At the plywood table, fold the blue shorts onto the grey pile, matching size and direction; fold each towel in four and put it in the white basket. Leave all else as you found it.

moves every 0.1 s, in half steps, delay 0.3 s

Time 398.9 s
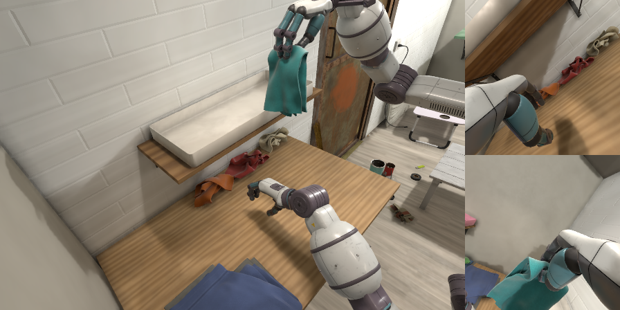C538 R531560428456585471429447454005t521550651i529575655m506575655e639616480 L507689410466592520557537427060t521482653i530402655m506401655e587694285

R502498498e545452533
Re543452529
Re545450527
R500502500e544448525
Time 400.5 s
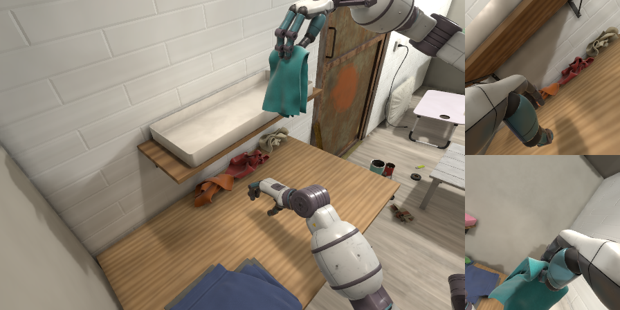C538 R532560428455585471429447454005t521550651i529575655m506575655e667580492 L507689410466592520557537427060t521482653i530402655m506401655e587695285

hold
hold
hold
hold
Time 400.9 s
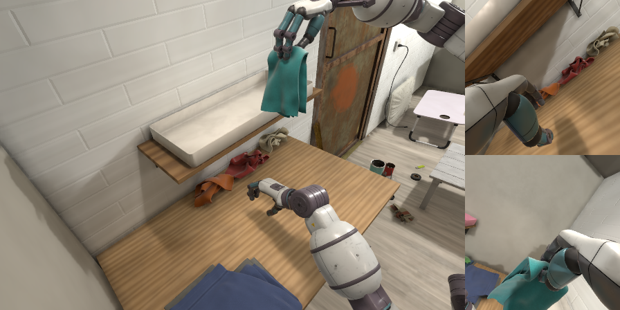C538 R531560428455585471429447453005t521550651i529575655m506575655e672571490 L507689410466592520557537427060t521482653i530402655m506401655e587694285

hold
hold
hold
hold
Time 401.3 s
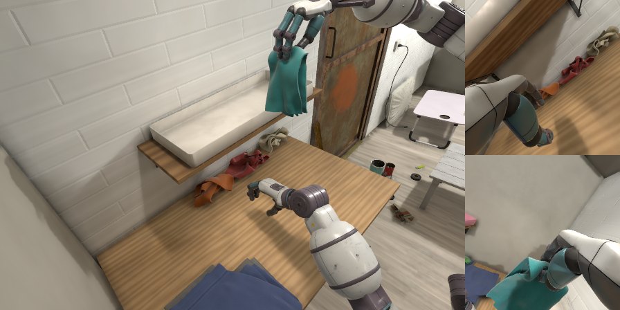C538 R531560428455585471429447454005t521550651i529575655m506575655e672571490 L507689410466592520557537427060t521482653i530402655m506401655e587694285

hold
hold
hold
hold
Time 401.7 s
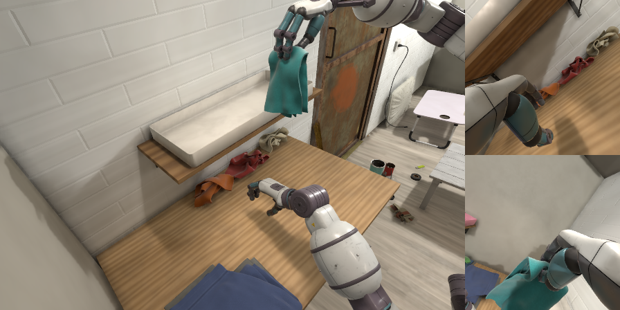C538 R531560428455585471429447454005t521550651i529575655m506575655e672571490 L507689410466592520557537427060t521482653i530402655m506401655e587694285

hold
hold
hold
hold
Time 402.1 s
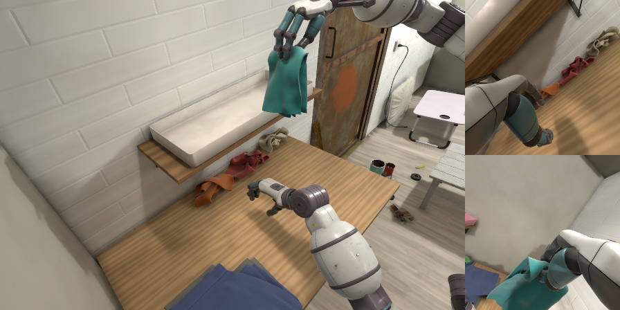C538 R531560428455585471429447454005t521550651i529575655m506575655e672571490 L507689410466592520557537427060t521482653i530402655m506401655e587694285

hold
hold
hold
hold
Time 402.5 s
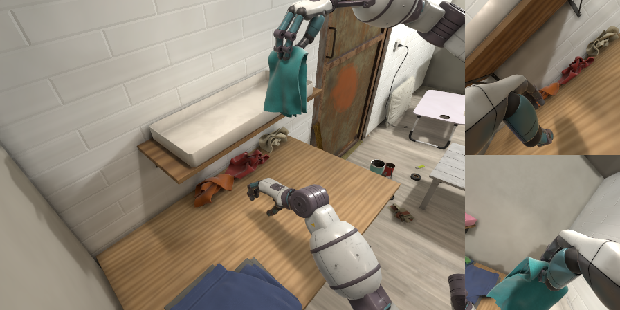C538 R531560428455585471429447454005t521550651i529575655m506575655e672571490 L507689410466592520557537427060t521482653i530402655m506401655e587694285

hold
hold
hold
hold
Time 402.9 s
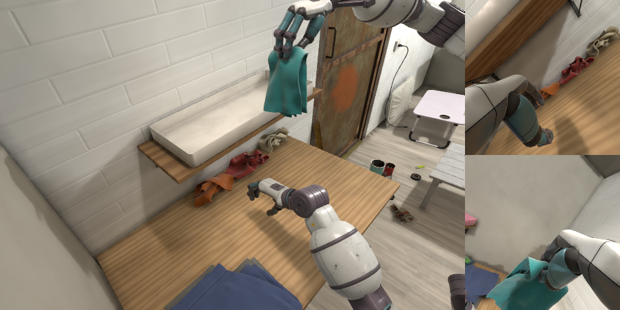C538 R531560428455585471429447454005t521550651i529575655m506575655e672571490 L507689410466592520557537427060t521482653i530402655m506401655e587694285

hold
hold
hold
hold
hold
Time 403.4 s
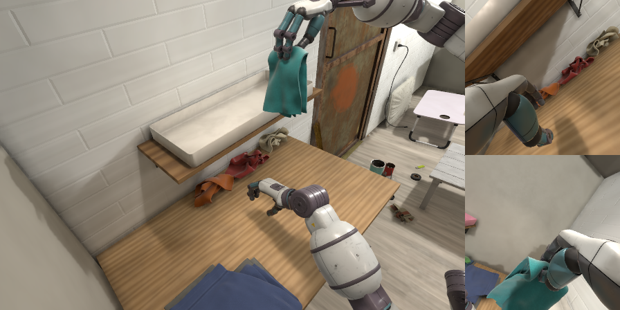C538 R531560428455585471429447454005t521550651i529575655m506575655e672571490 L507689410466592520557537427060t521482653i530402655m506401655e587694285

B501500500
B509499500
B523496500
B539493500
B550491500
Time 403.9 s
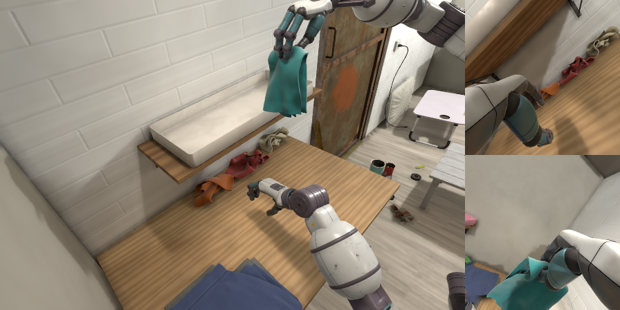C538 R531560428455585471429447454005t521550651i529575655m506575655e672571490 L507689410466592520557537427060t521482653i530402655m506401655e587694285

B556491500
B555491500
B548492500
R509492495500500500500 B535494501
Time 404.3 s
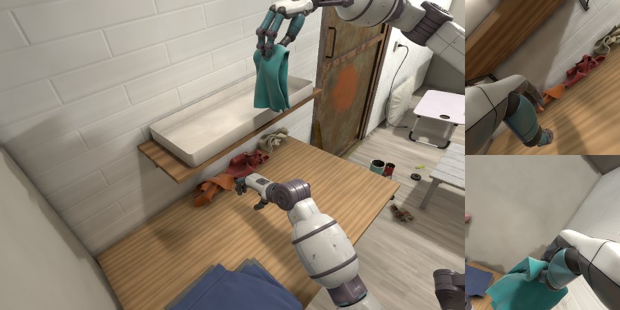C538 R517560437455585471429447454005t521550651i529575655m506575655e660571498 L492689419466592520557537427060t521482653i530402655m506401655e575694293

B518497501
hold
hold
hold
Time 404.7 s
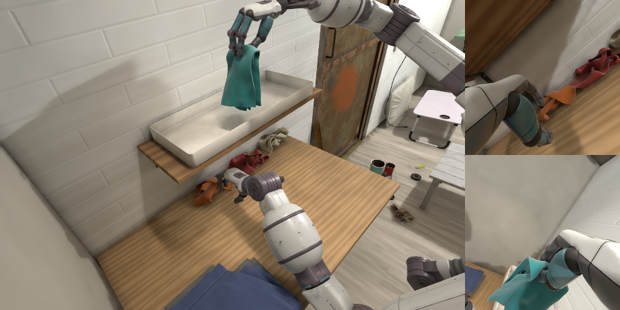C538 R500561447456585471429447454005t521550651i529575655m506575655e642571508 L476690428466592520558537427060t521482653i530402655m506401655e557694303

hold
hold
hold
hold
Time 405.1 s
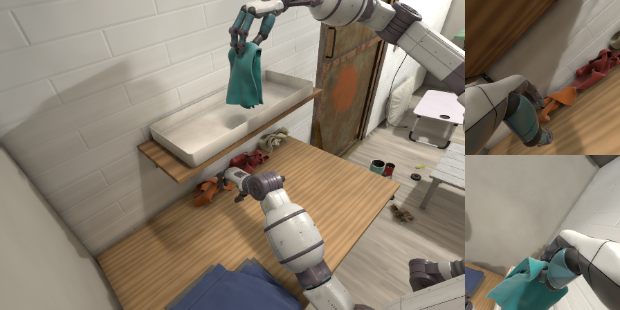C538 R502560446456585471429447453005t521550651i529575655m506575655e641571509 L477688428466592520558538427060t521482653i530402655m506401655e557694304

R504496496 L502496498
hold
hold
hold
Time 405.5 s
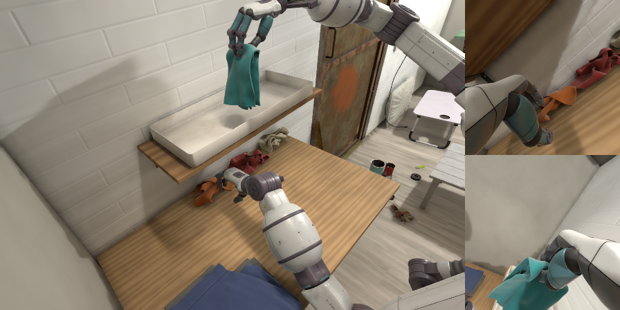C538 R501560447456585471429447453005t521550651i529575655m506575655e641571509 L476689428466592520558537427060t521482653i530402655m506401655e556694304

hold
hold
hold
hold
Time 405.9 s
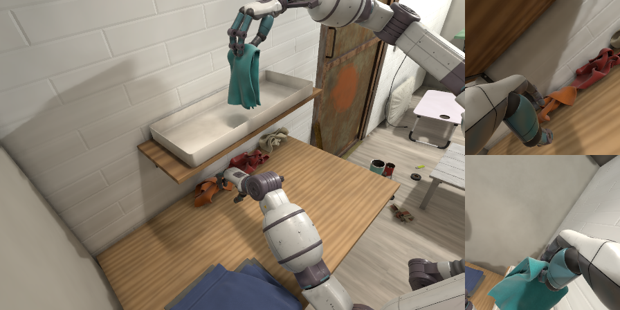C538 R501560446456585471429447453005t521550651i529575655m506575655e641571509 L476689428466592520558537427060t521482653i530402655m506401655e556694304

hold
hold
R484500500
R470502501500498500500
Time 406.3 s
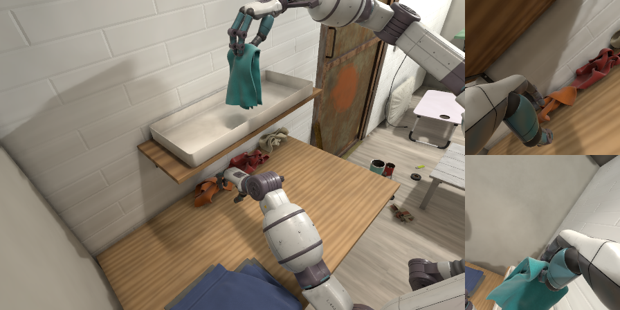C538 R501560446456585471429447453005t521550651i529575655m506575655e641571509 L476689428466592520558537427060t521482653i530402655m506401655e556694304

R460506500500496500500
R456506499
R458504500500498500500
R458502500500498502500e464502480
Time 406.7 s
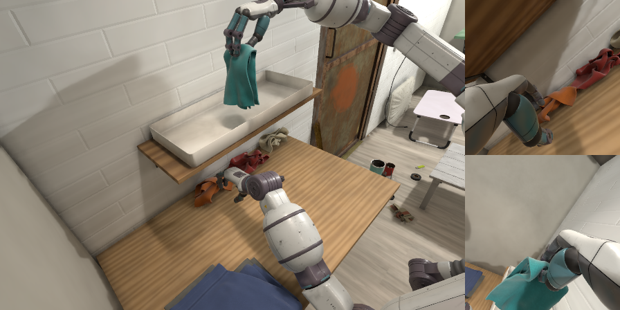C538 R497561447456585471429447453005t521550651i529575655m506575655e638571508 L476689428466592520558537427060t521482653i530402655m506401655e556694304

R458502500500496502500e460502478
R456504501
R452504501500498500500
R450504501500498500500
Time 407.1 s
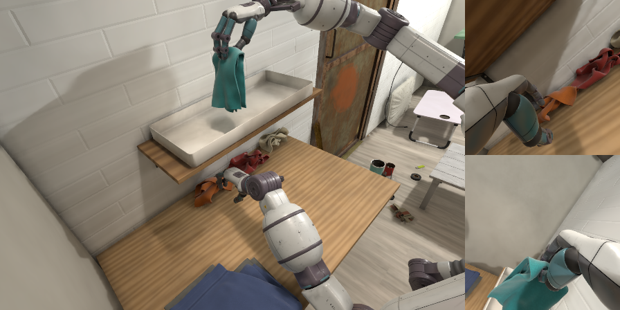C538 R488561447457585470431447451005t521550651i529575655m506575655e630573504 L476689428466592520558537427060t521482653i530402655m506401655e556694304

R450506501500496502500
R450504501500496502500e453506465
R450506501
R450504499500498500500
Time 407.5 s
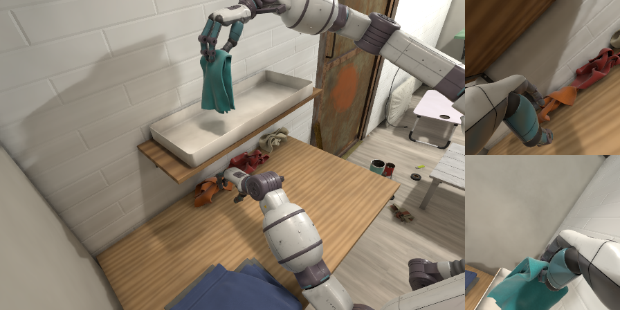C538 R478562447458585468432447449005t521550651i529575655m506575655e620574498 L476689428466592520558537427060t521482653i530402655m506401655e556694304

R455512489500498500500
R460520478502498500500
R465526472504498498500
R467524470502498498500
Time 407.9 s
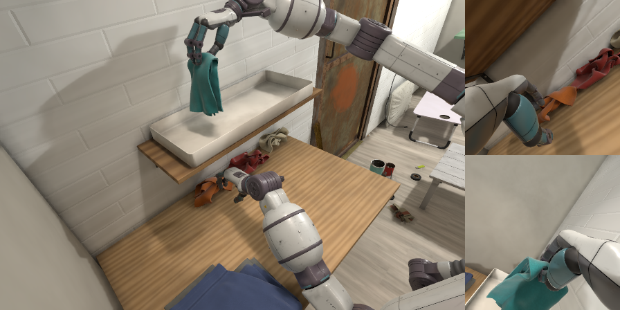C538 R468563447459585467433447448005t521550651i529575655m506575655e609576490 L476689428466592520558537427060t521482653i530402655m506401655e556694304

R467522470502498498500e470502465
R467522472e469502467
R467522472502498498500e470500461
R468524475e470506465
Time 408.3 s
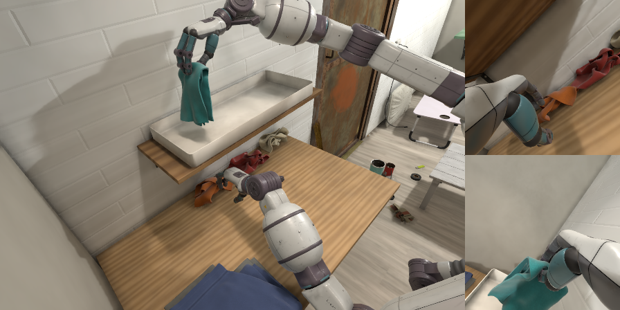C538 R460569441461586467433449446005t522550651i529575655m506575655e601577482 L476689428466592520558537427060t521482653i530402655m506401655e556694304

R470522475502498498500
R472520475
R472520475i500476491
R472520477502500498500
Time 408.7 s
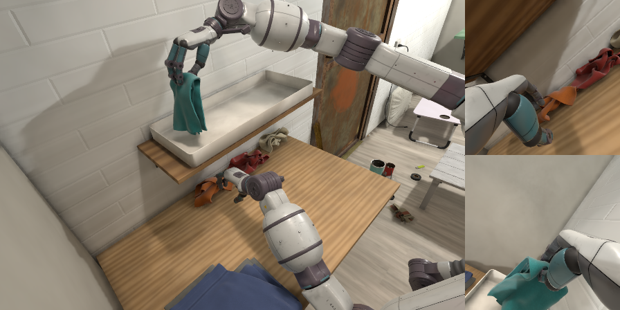C538 R454573435463587468433451444005t522550651i529575655m506575655e595578474 L476689428466592520558537427060t521482653i530402655m506401655e556694304

R474518477502498498500
R476518479502498498500t504527489
R487520489
R498520500502500498500
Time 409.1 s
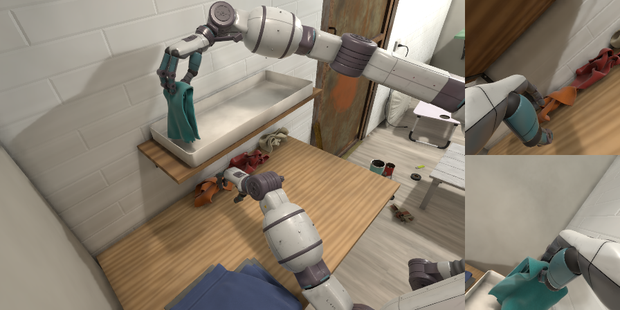C538 R448577430464588468433452443005t521549651i528574655m506574655e589580466 L476689428466592520558537427060t521482653i530402655m506401655e556694304

R507520509t504527488m500487494
R511518511i501476490
R515520514502500500500
R520522518502500498500e524502541
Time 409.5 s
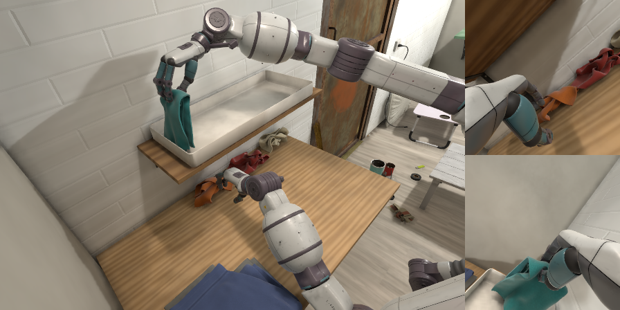C538 R446582428466589469433454441004t521550651i528575655m506574655e585582462 L476689428466592520558537427060t521482653i530402655m506401655e556694304

R524522523
R526522525500500498500
R526524523
R524524523
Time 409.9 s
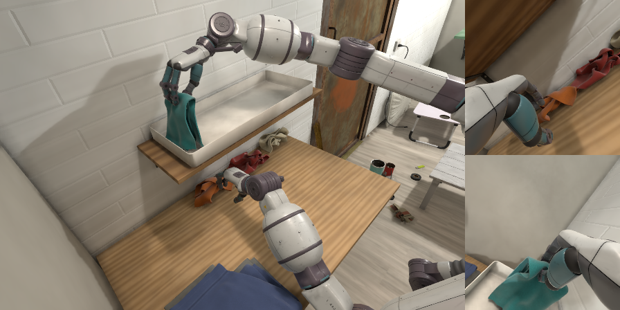C538 R450587432466589471433455441004t521550651i527575655m505574655e590583471 L476689428466592520558537427060t521482653i530402655m506401655e556694304

R522524522500500498500
R522524520502498496500
R522524518
R520526518
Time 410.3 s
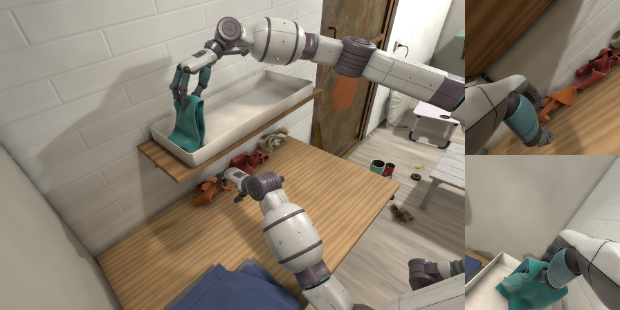C538 R455592437467590471432456441004t521549651i527575655m505574655e595586479 L476689428466592520558537427060t521482653i530402655m506401655e556694304

R520526520502500498500e519506526
R520526520502498496500e518502520
R520526518502498496500
R520526518
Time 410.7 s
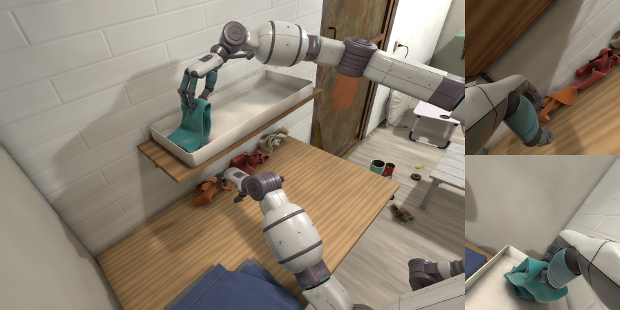C538 R459597441468591472432458440004t521549651i527575655m505574655e598588484 L476689428466592520558537427060t521482653i530402655m506401655e556694304

R522526520502500496500
R522526520
R520528520502498496500
R520528518
